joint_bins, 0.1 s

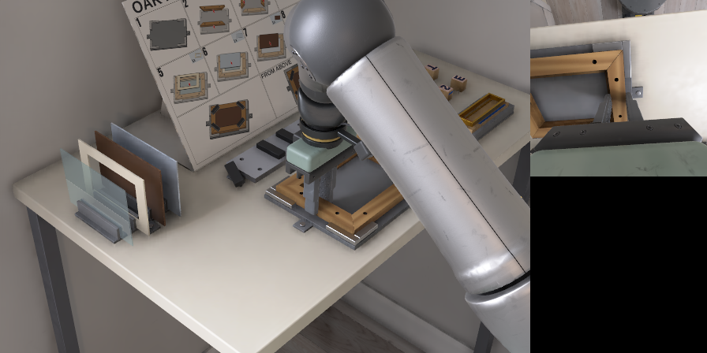R joints -7 46 -43 100 40 49 126, 528 -209 879, 0 0 -100, -1 100 0, 25. Torso joints 522. Camera -93 570 1665, 55 -58 -60, -72 -69 0

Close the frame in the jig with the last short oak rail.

128 128 128 128 128 128 128 88 128
